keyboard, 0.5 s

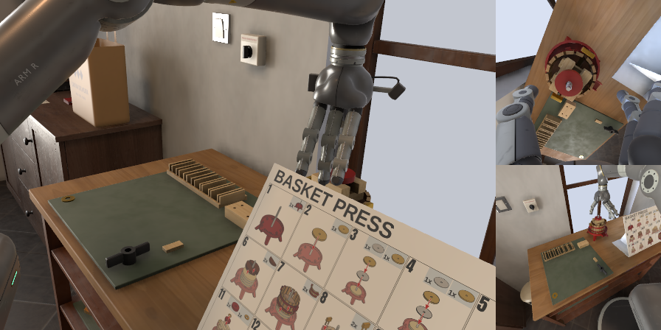R 175 296 780, 0 100 -1, -41 -1 -91, 148, tips 0 -87 176, 30 125 157, 0 84 179, -30 125 156. Base. Camera 1316, 1 38 93, 100 -3 0

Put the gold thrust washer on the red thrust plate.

> a91 f13 w31 q13 x37 thumb 0 9 0 middle 0 -17 0
